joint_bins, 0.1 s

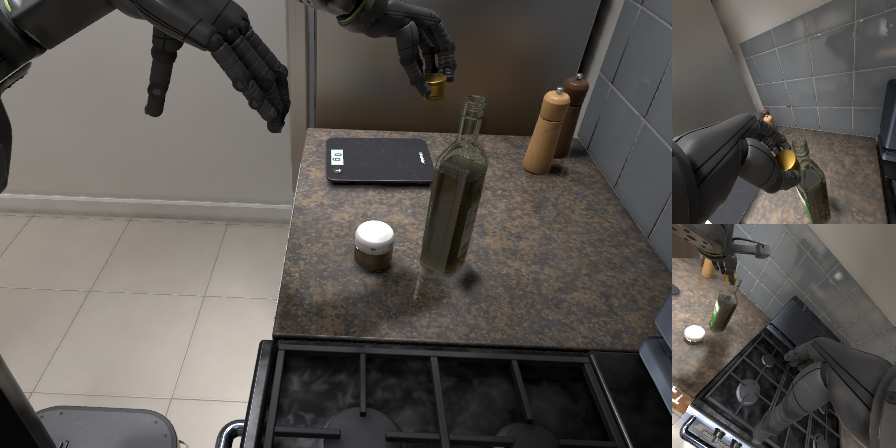R joints 155 33 -125 97 112 -70 53, 506 -143 384, 0 0 -100, 100 0 0, 81, tips 13 -10 103, 18 89 104, 3 90 105, -11 90 102, -24 88 86. L joints 122 12 -115 62 75 -68 107, 718 91 316, 44 -21 -87, -68 -72 -16, 27, tips 12 -20 105, 18 -59 105, 3 -60 105, -10 -53 102, -24 -55 92. Torso joints 738. Camera 612 -521 570, -1 78 -62, 100 4 2

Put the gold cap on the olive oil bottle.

128 128 128 128 128 128 128 255 128 128 128 128 128 128 128 128 128 128 128 128 128 128 128 121 119 130 103 131 131 114 38 128 128 128 128 128 128 128 128 128 128 128 128 128 128 128 128
